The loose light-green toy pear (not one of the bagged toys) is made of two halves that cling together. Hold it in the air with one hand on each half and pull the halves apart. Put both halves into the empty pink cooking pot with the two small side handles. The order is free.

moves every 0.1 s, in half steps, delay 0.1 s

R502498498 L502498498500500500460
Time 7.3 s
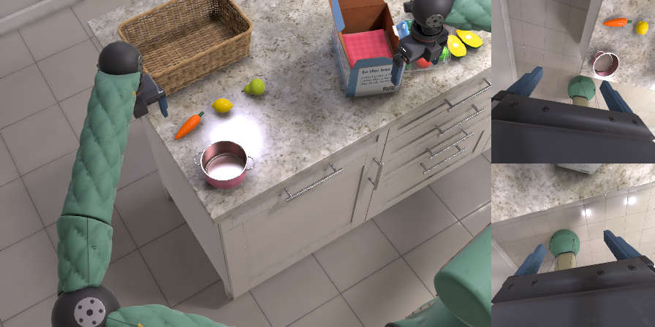C559 R592808499500600500585500553110e717772487 L430798454500600500585501552110e427762328

L506502505500498500460
L515508515500494500460
L527516532500488500462
L538524547500482500500
L547534562500478498500e516498577
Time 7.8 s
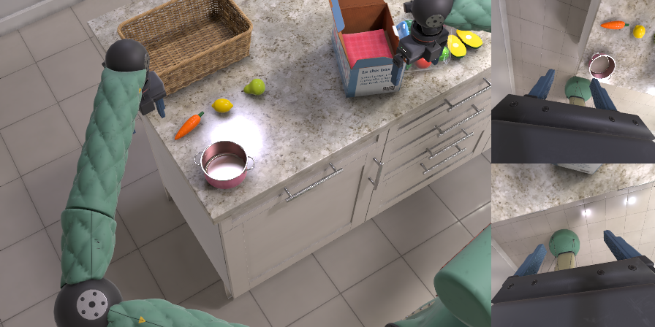C559 R592808499500600500585500553110e717772487 L433801459500600499582501557068e427762332

L556540574500476498500
L559542577500474500500
L559544579500472500500
L559544577500472498500e530508596
R500496496 L559544577502472498500e534508598
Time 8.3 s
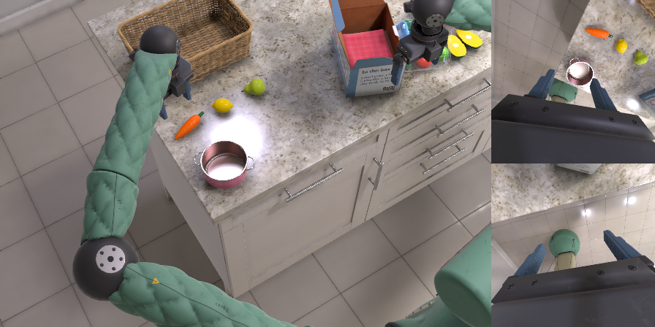C559 R593809499500600500585500553110e717772487 L447812479501600498566500575068e432762351

L559542577502472500500e536512595
L557542578502472500500e538518599
L557542578500474498500e542520599
L556544576500474498500
L559544579502472500500
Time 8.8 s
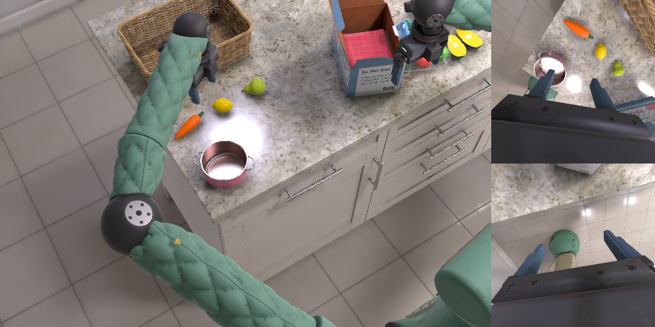C559 R593808499500600500585500553110e717772487 L463824500502600498546500589068e441763372

L559546577502472500500
L557544578500472498500e558534596
L559544577500472498500e564536601
L559542579502472500500e568538599
L559544579502472500500e570546597
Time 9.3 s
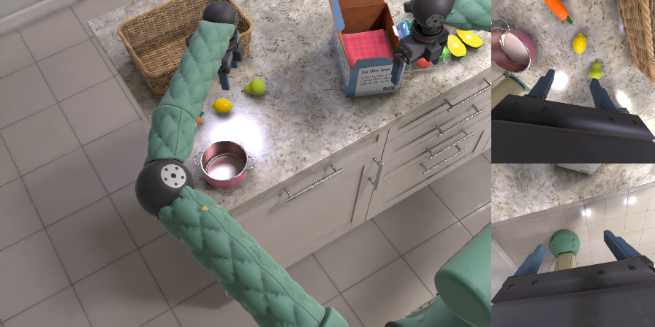C559 R593809499500600500585500553110e717772487 L478836521504600499522501597068e454768394

L556550576502474498500e572552594
L552556570500476498500
L541564555500480500500
L529568534502486500500
L515560515502492500500
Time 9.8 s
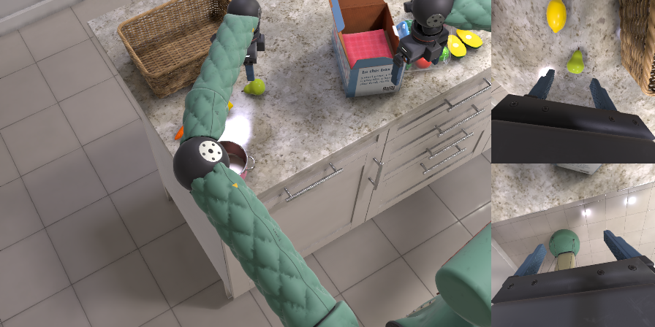C559 R593809499500600500585500553110e717772487 L491851539504600499501501600068e469777413

L506544503
L502524500
R500496496
hold
hold
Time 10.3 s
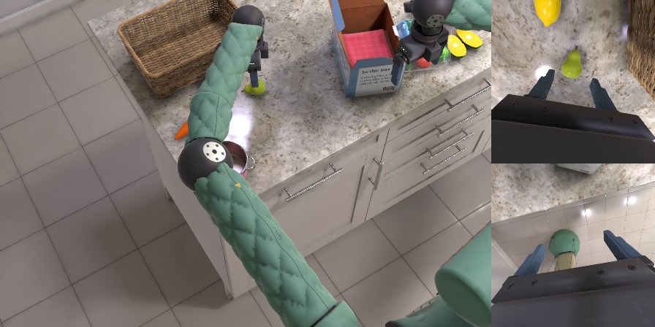C559 R593808499500600500585500553110e717772487 L493860541505600500499500600068e471783416

hold
L500498496
L500500496
L500514494
L500528494502500502497
L500540494
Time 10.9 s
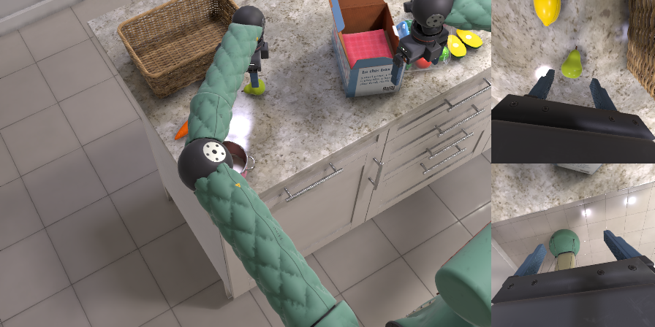C559 R593808499500600500585500553110e717772487 L493861541505600500499500600068e470784416

L500538494
L500534494500500500497
L500526496
L500514496500500500497
hold
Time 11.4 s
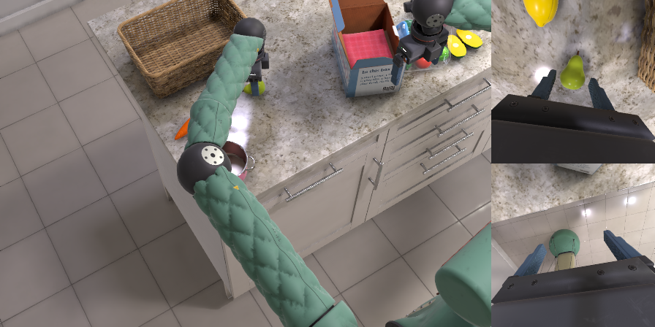C559 R593808499500600500585500553110e717772487 L493871540504600500499500600062e469789416

L500496496500500500497
Le519512516
L500496498500500500497
hold
L500498496500500500497
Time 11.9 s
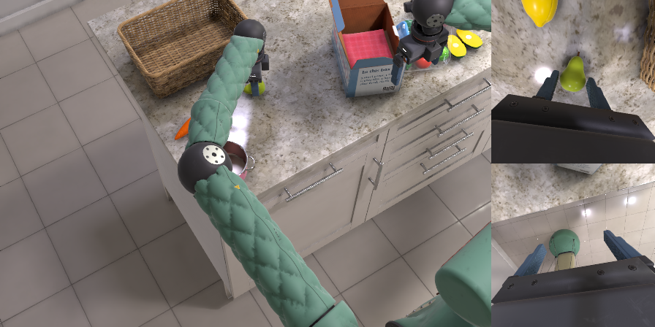C559 R593808499500600500585500553110e717772487 L493872540504600500499500600053e470788416

hold
L500496496502500500497
hold
hold
hold
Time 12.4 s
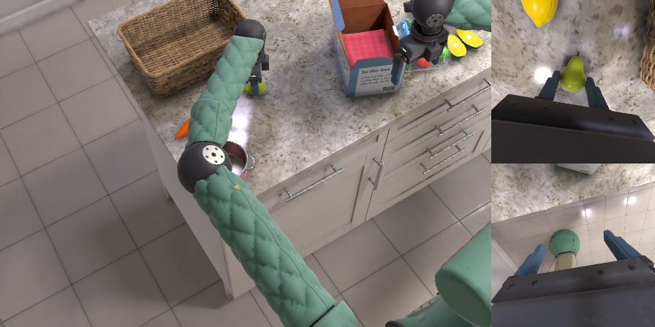C559 R593808499500600500585500553110e717772487 L493872540504600501499499600049e470788416

hold
hold
L498496496
L498494494
hold
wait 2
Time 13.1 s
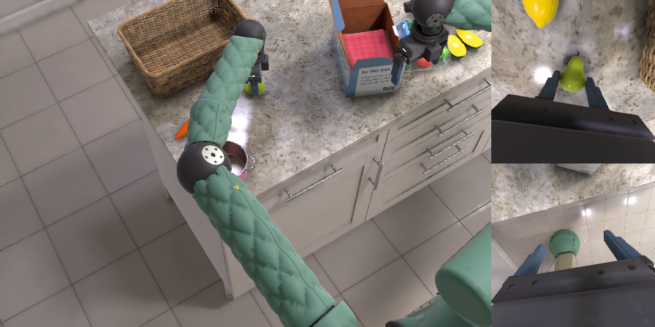C559 R593808499500600500585500553110e717772487 L492871540504600501499499600049e469788416

R488500495502496504496 L500482498500500500496
R473504494505492508500 L500464496
R455508492507486513496 L500442494
R441512489509482517500 L499428488500500496500
R427516488510478521496e466510521 L496422472501500486500
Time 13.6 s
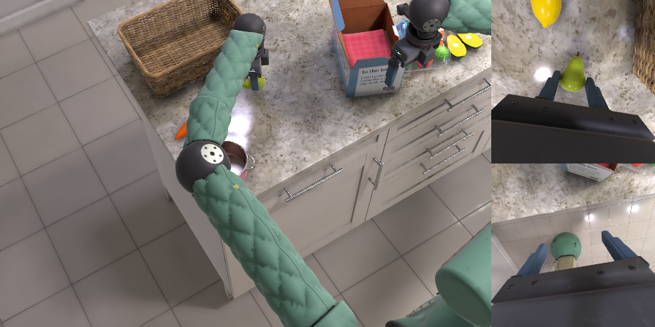C559 R586810498493600503581504559103e715773488 L493864539504600501499499600048e469785415

R419518487512474525500e466512521 L492430454502498474500
R415518487512474527496e466516521 L487454441501496466500
R412518485512474527500e466520523 L489472437501496462500
R415520487512474527496e464524523 L491484437501498460500
R415520487512472527500e464524523 L491486437501498460500
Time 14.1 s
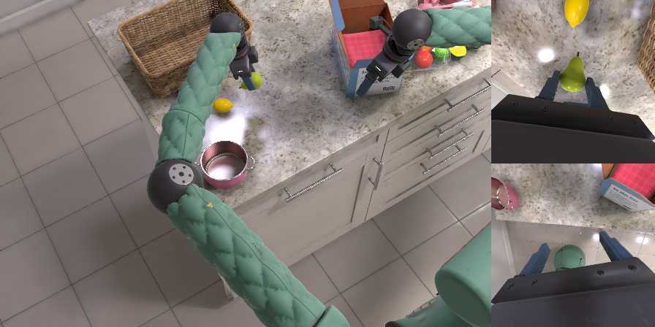C559 R565815496471595509564512576091e707774493 L491851527528596502497499600048e456783402

R417518487512472527496 L491486437501498462500
R416516485512474527500 L489484437503498462500
R416516485514474529496 L489484435503496462500e452552450
R416518485514474527500 L489482435501496462500
R416516485512474527496e454532524 L491482437501498462500
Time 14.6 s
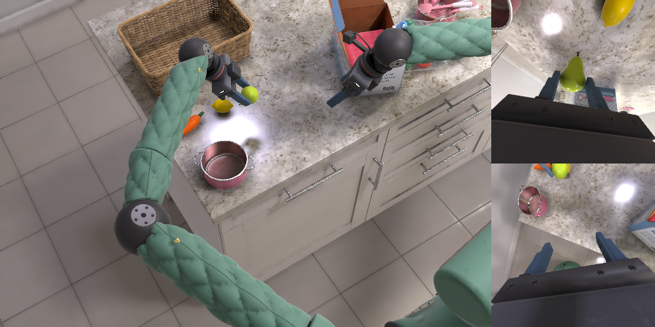C559 R543821493447585510541515590083e699780498 L488848512558581505494498600048e439792385

R416516485512474527500e452534524 L489484437503498462500
R416516485512474527496e448538524 L487484437503498460500
R416518483512474527500e448544524 L485480435501498460500
R414518483512472529496e444544523 L485480435501498462500
R418516483512474529500 L487480439503496464500
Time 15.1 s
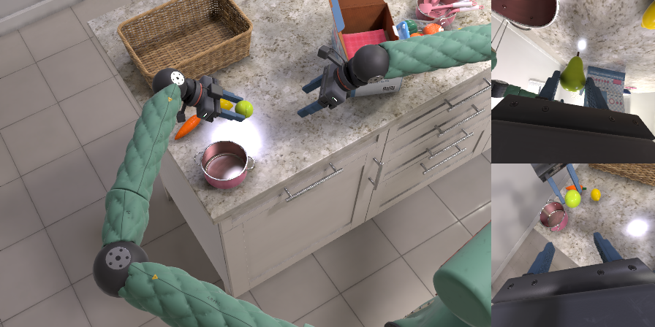C559 R522826489428570503515511598071e688787503 L484843496582557507491500600048e428804367

R420514484512474527497 L489482445501496466500
R420518482512474525500 L490484453502498470500
R420522484510478521500e431548518 L495486464500500478500
R427526486507484517500e431536514 L496492476501500486500
R447520492505492510500e441526509
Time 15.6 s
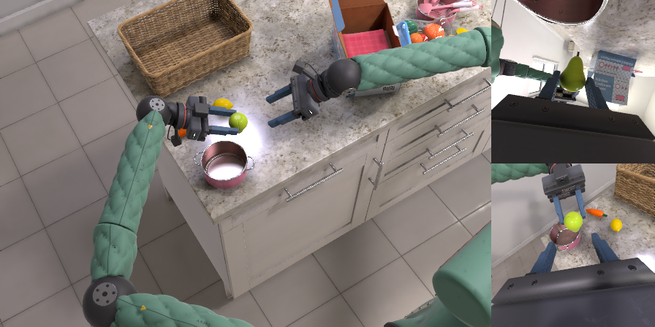C559 R501831486416554492492502600068e674798508 L482840485593535510489501599048e422815352

R465514493 L502496494
R486504495500500502500
L506494500500500500500
R504498500
L504498500
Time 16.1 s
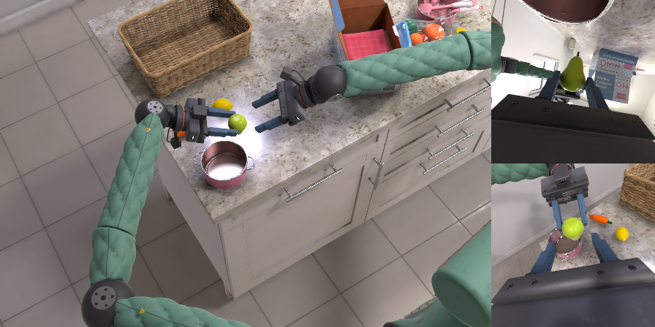C559 R494834485415551491489501599068e666801509 L481840484594534510489501599048e421816351

hold
hold
R504496498
R506494498 L506498502
hold
hold
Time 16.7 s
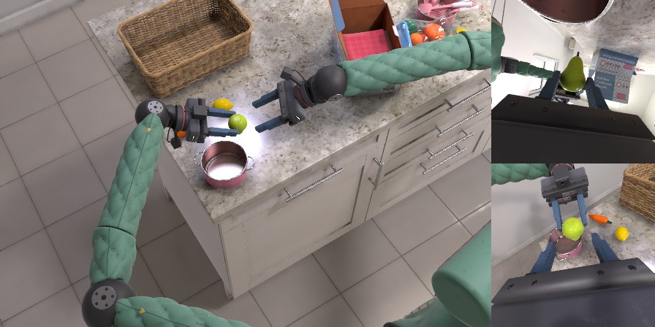C559 R494834485415551491490501599068e666801509 L482840484594534510489501599048e422817351

R504498498
L502496498
R498502496
R484508497
R474514496500500502497
R468518497500500502496
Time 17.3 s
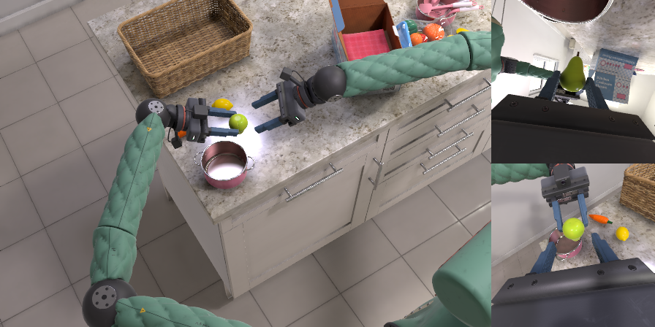C559 R493835485415551491489501599068e665801509 L482840484594534510489501599048e422817351

R467518495
R471516494500502500497
R482510495
R494502497500500500497
hold
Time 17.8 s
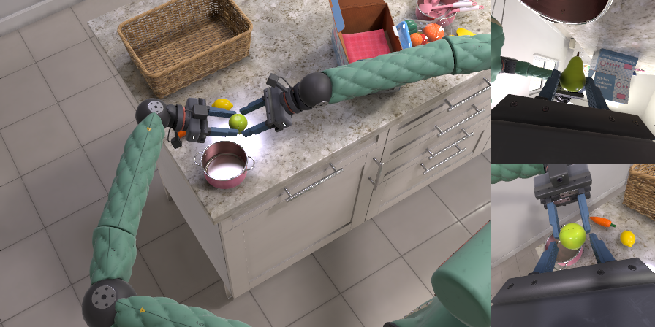C559 R485840484414551491490501600061e657805510 L482840484594534510489501599048e422817351

R504496498 L504496500
R504498498500500500497
R502498498
R502498498500500500497
hold
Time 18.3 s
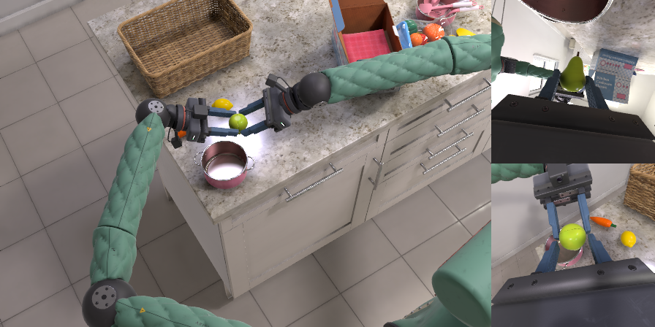C559 R484840484414551491490501599055e656805510 L482840484594534510489501599048e422817351

R504496498500500502497
Re494500500
R504496498500500500497
hold
hold
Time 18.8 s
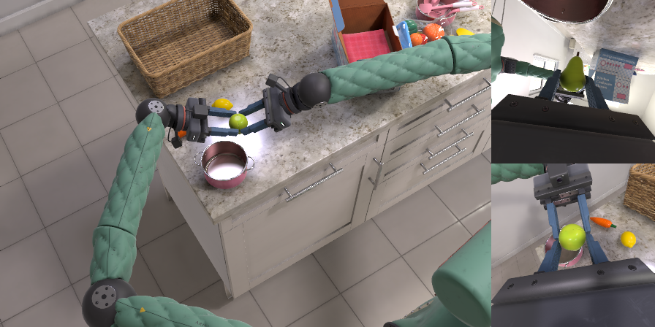C559 R484840484414550491490501599048e657804510 L482840484594534510489501599048e422816351

hold
hold
R504498498500500500496
R504498498500500500509
hold
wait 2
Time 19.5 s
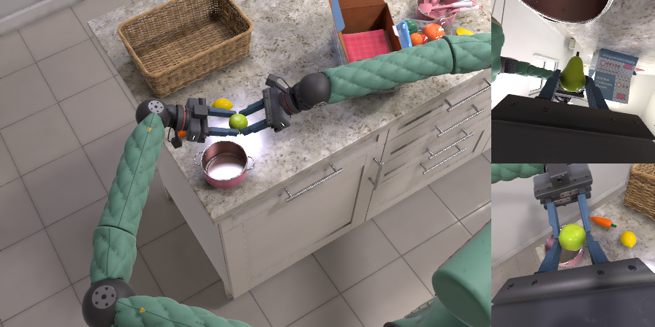C559 R484840484414551491490501599048e656803510 L482840484594534510489501599048e422817351

hold
R502496498500500500504 L502496498500500500504
R504496498
R508496499 L498498498
R514498501 L494498498
R526498500 L482496497
R536498501 L472496496
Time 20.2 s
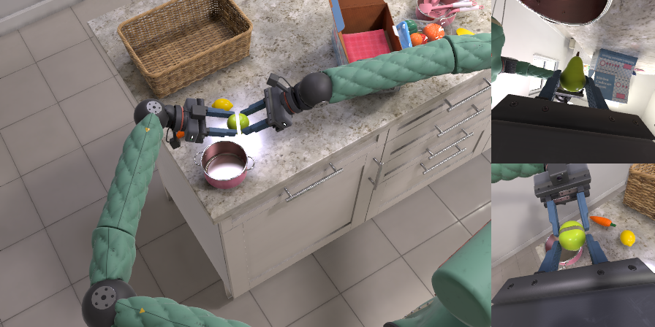C559 R486840485414551491490501599048e657803510 L480840484594533510489501599048e422817351

R542496503 L465496495
R540496503 L465496495e505504512
R530496500 L476496496e503500516
R518498499 L486498497
R510502499 L496502498
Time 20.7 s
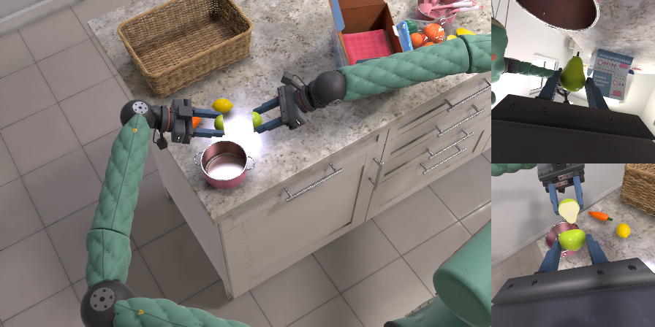C559 R494840485414551491490501599048e666803509 L472840483594533510489501599048e421816350

hold
hold
L504498498
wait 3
R502498496
hold
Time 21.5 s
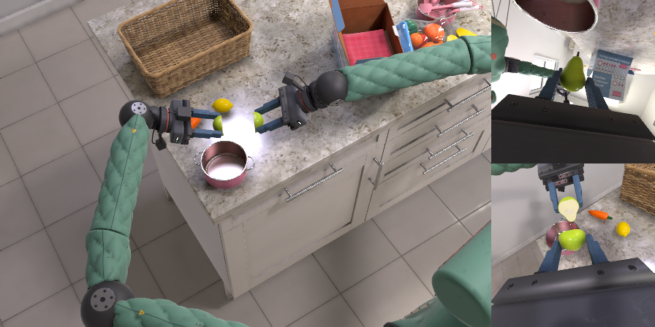C559 R495840485414551491490501599048e667804509 L471840483594533510489501599048e421816350

hold
hold
R508496495502498496506 L504498496502502504506
R511496493501496490500 L505500494503506510500
R515496489503492482500e482472499 L509502487505512516500
R519498486504488476500e474464498 L511504485508516521500
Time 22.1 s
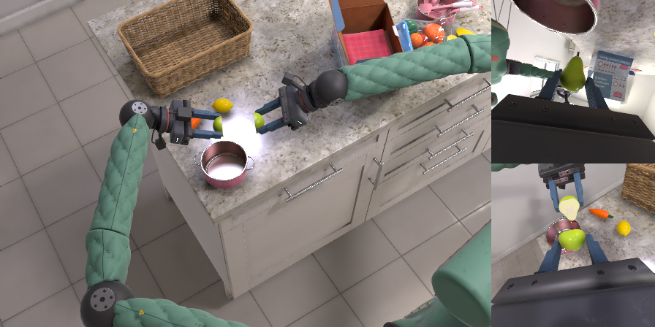C559 R496840485416553490488501599048e667803509 L471841482593536509491500600048e421816350

R523496484505486467500e470464498 L513506483508520527500
R525496484505484463500e464474499 L510508481510522529500
R527494484505484463500e458472497 L510508481510524529500
R527494484505484463500 L510508479511524531500
R527494484507484463500 L510508479511522531500
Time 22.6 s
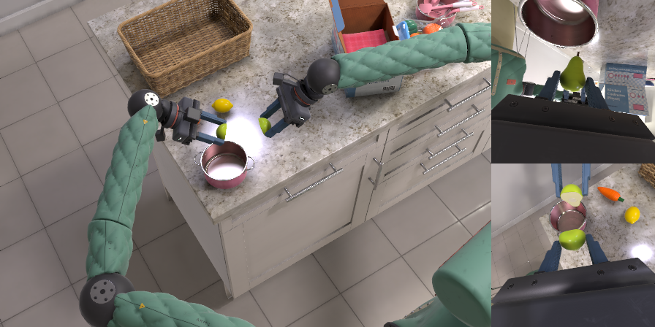C559 R501840481435574483476502597048e661792508 L473843478583555497509491599048e422809352

R529494484507484463500 L510506481511522531500
R527494486505486467500 L508508481508522529500
R523494488504488472500 L510506481511524531500
R517496491502490478500 L511508483511524531500
R512496495503494486500 L509506483511522531500e510472521
